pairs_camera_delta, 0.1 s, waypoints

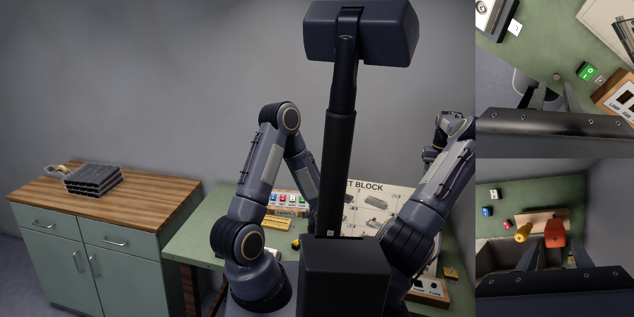R 729 75 1238, 2 91 42, 94 12 -32, 56. L 258 354 1117, 2 90 44, 98 -10 15, 30. Base. Camera 877, -3 -90 -43

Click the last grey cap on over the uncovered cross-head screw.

R: position x=+0 y=+0 z=-1 | L: position x=+2 y=+0 z=-1 rotation rx=-0.1 ry=-0.6 rz=-0.3 | base forward=-1 left=+1 turn_left=+0.0
